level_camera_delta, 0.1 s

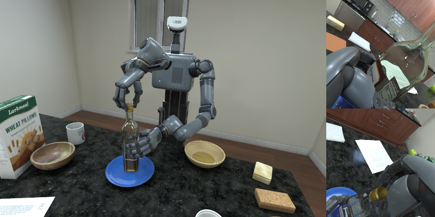R -112 222 598, 1 100 -1, -76 1 -65, 23, tips 18 27 123, 25 66 124, 6 68 124, -14 43 56. L -112 384 600, -96 24 -12, -12 0 99, 55, tips 17 -11 123, 27 -83 125, 6 -84 124, -16 -85 121. Camera 1422, 2 36 93, 100 -6 0

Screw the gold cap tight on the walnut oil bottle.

R500500501500517501487t499500500i500500501m500500501r500500500 L502501498500500500485t503460490i501521497m499514498r496505500
